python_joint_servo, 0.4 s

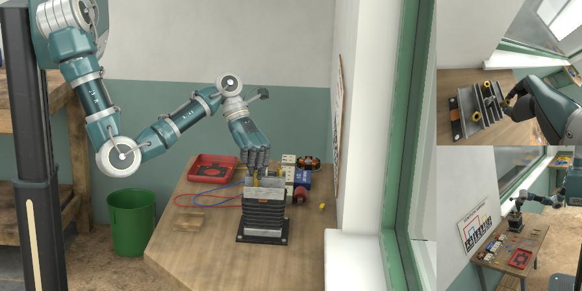R joints 19 15 -27 107 -15 -109 71, 513 -171 181, 0 0 -100, 59 -81 0, 2, tips 14 35 124, 16 58 126, 7 45 63, -10 43 56, -22 42 51. Torso joints 876. Base. Camera 475 -1678 829, -3 93 -36, 100 4 0
arm.servo_j([0.336, 0.270, -0.463, 1.874, -0.260, -1.902, 1.241])
arm.gripper.move(0.002)
arm.move_thumb(0.014, 0.035, 0.124)
arm.move_index(0.016, 0.058, 0.126)
arm.move_middle(0.007, 0.045, 0.063)
arm.move_ring(-0.010, 0.043, 0.056)
arm.move_little(-0.022, 0.042, 0.051)
torso.move(0.876)
base.move(0.000, 0.000, 0.000)

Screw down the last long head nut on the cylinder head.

arm.servo_j([0.323, 0.310, -0.471, 1.907, -0.202, -1.846, 1.175])
arm.move_thumb(0.014, 0.034, 0.124)
arm.move_index(0.016, 0.059, 0.126)
arm.move_ring(-0.010, 0.042, 0.056)
arm.move_little(-0.021, 0.041, 0.052)
